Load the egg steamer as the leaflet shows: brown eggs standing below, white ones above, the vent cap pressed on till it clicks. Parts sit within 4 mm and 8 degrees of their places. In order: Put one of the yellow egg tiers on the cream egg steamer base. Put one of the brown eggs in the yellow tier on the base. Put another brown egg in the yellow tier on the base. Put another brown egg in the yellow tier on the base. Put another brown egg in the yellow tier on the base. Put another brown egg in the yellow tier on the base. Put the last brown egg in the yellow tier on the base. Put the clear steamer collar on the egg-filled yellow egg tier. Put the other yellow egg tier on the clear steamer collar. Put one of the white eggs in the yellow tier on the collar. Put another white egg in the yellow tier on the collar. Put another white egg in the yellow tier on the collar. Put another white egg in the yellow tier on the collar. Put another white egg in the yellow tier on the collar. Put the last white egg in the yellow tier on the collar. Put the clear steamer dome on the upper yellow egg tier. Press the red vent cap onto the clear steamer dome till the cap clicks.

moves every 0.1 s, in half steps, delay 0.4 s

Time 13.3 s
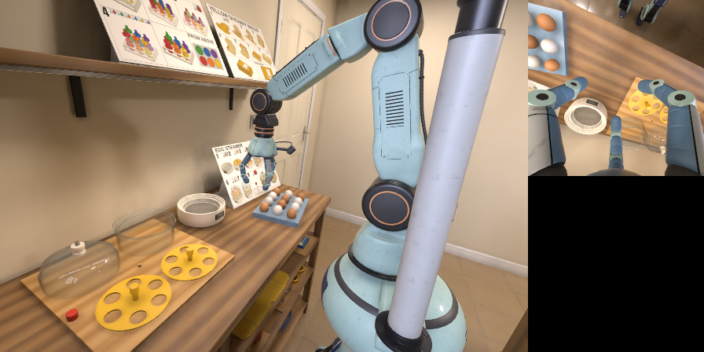C520 R499575434501600501439501421075t500448646i537521647m463521647e561467393

R411542449499508503500t500509500i499500500m501500500
R414552451499510503500t500507498i487493496m513493496
R421564454499510503500t500504500i498499500m502499500
R430576458498508501500t500509498i489494496m511494496
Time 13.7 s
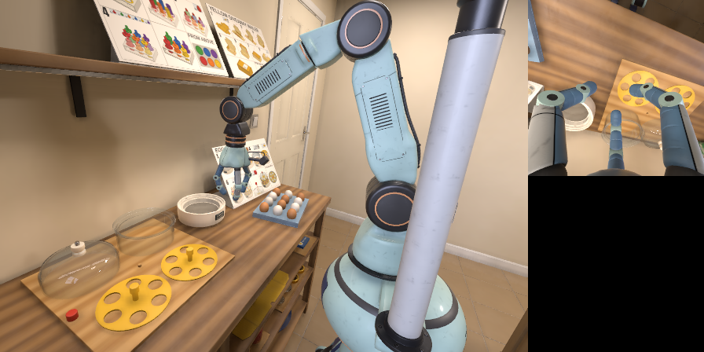C520 R478582422501600500434501425049t500462647i526515647m474515647e546472396

R446584469498508501500t500519493i481489489m519489489
R461588479499508503500t500499501i504502502m496502502
R479572489i511506505m489506505
R491556496
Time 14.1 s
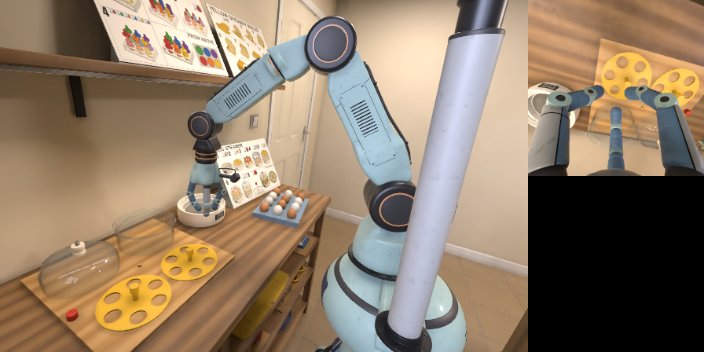C520 R460593411501600500429501430031t500472646i519511645m481511645e530480395

R498528501
hold
hold
R500502500
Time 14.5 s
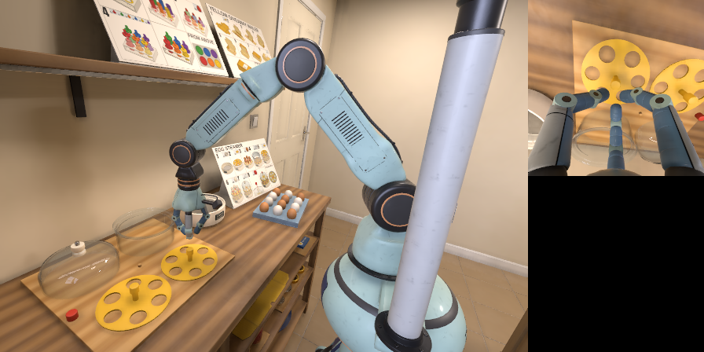C520 R452610405501600500426501433025t500477645i517510645m483510645e517491395

hold
hold
hold
R498526501t500505500i495497500m505497500
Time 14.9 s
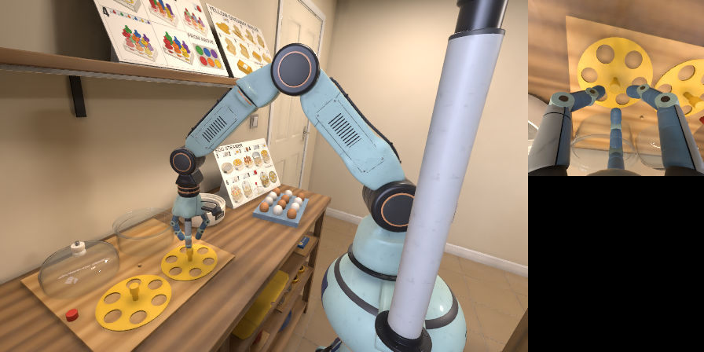C520 R451614405500600500426500433036t500473647i523513647m477513647e515492395

R497550502
R497552502t500505500i495497500m505497500
R498540501t500505500i495497500m505497500
R500522500t500505500i495497500m505497500
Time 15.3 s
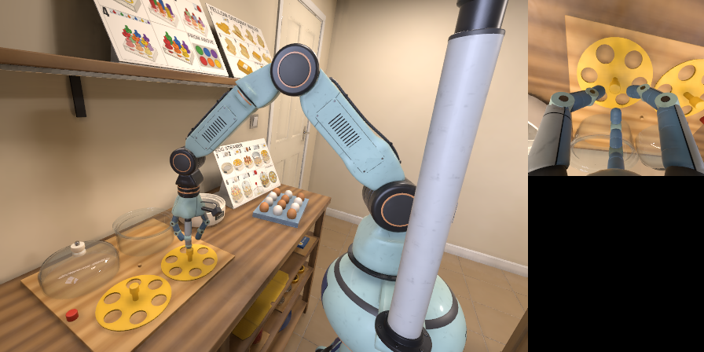C520 R451615405500600500426500433036t500474647i523513647m477513647e515492395

Rt500505500i495497500m505497500
Rt500501500i495497500
Rt500504498i495497497m506497497
Rt500510495i487493492m514492492
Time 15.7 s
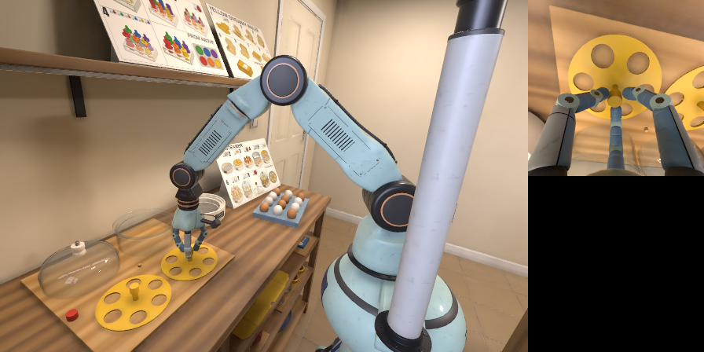C520 R451625406500600500426500433022t500481647i516509647m484509647e510498396

Rt500515492i482490488m519489488
hold
hold
R500486500t500511495i486492492m515491491
R500470500
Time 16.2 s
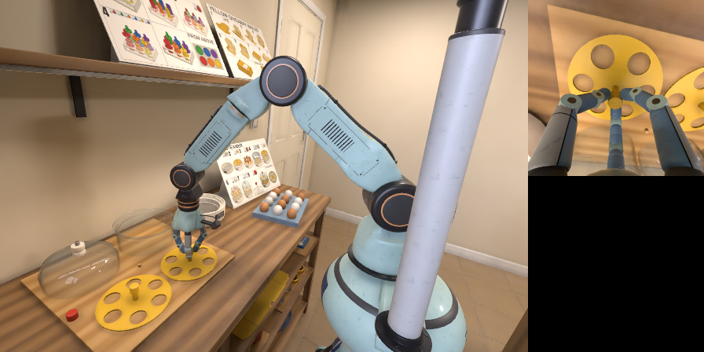C520 R451625406500600500426500433017t500483647i514508647m486508647e510498396

R501450502500502500500
R503434505
R504416514t500513494i484491491m516490490
R506408525t500514493i482490489m518489488
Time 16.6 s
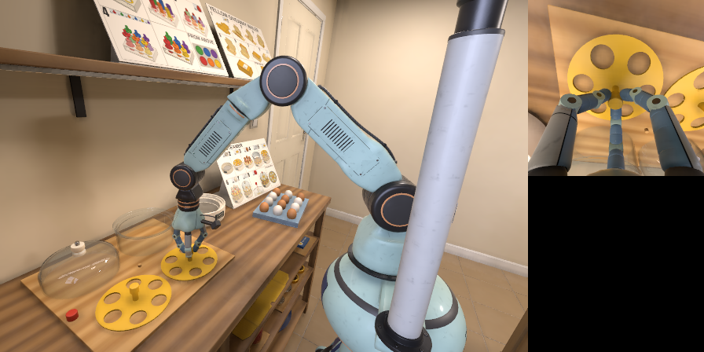C520 R451624406500600500426500433016t500483646i513507646m486508647e510498396

R511416545t500516492i480489487m520488486
R513430564m520488487
R516454584
R513478595
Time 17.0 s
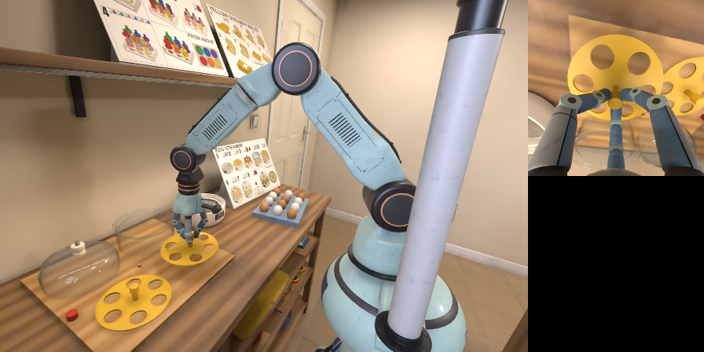C520 R451610407500600500425500434016t500483646i513507646m486508647e517490396

R505490600502502499500
R492492603
R479494600
R465496596
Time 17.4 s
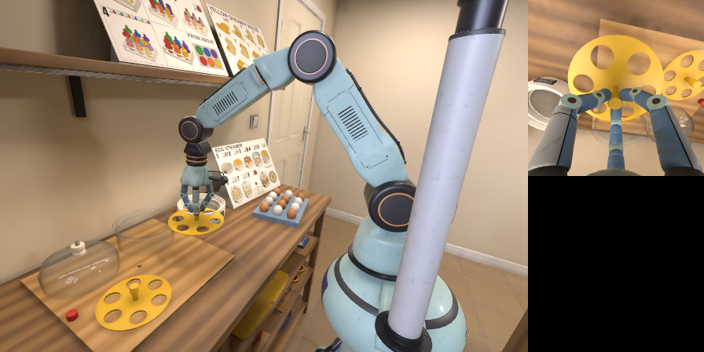C520 R454595420500600500425499434016t500483646i513507646m487508646e525485400

R453502592
R447512586
R455532565
R466552549
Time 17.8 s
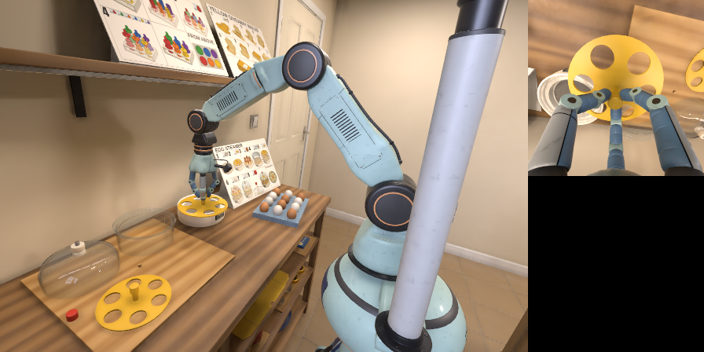C520 R452593442500600500425500434016t500483646i513507646m487508646e522490409

R482554528501502502500
R493544511
R498524501
hold
